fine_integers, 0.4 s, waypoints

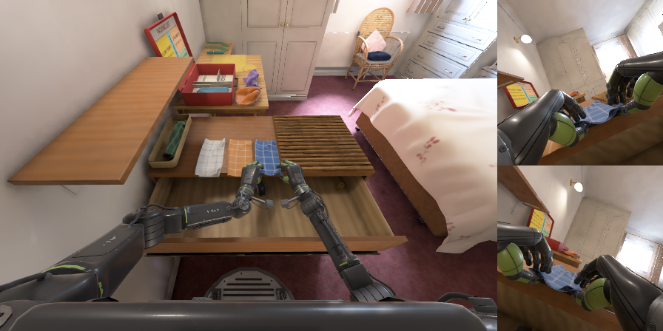R 569 -142 712, 69 38 -61, 66 0 75, 11, tips 15 35 124, 21 60 126, 4 60 126, -12 58 122, -27 61 109. L 567 -56 709, 69 -38 -62, -67 0 -75, 10, tips 16 -35 123, 21 -60 125, 4 -62 125, -12 -58 122, -27 -60 109. Base. Head 0 50. Camera 99 -1 1307, 64 0 -77, 0 -100 0
56852,-14219,71167,16412,19709,11750,1078,1524,3450,12410,2097,6017,12556,417,6040,12558,-1249,5809,12165,-2725,6057,10919,56729,-5609,70858,-16505,19670,-11630,1050,1557,-3545,12293,2122,-6013,12503,396,-6175,12493,-1236,-5806,12180,-2729,-6020,10936,0,0,0,-3,8729

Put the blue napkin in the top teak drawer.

56550,-14230,70922,16413,19710,11749,354,1527,3920,12266,2096,5674,12459,385,5862,12521,-1250,5656,12168,-2736,5695,10916,56437,-5615,70635,-16504,19674,-11630,727,1561,-3752,12295,2122,-5931,12499,397,-6055,12492,-1235,-5660,12181,-2726,-5824,10936,5,0,0,-23,8737
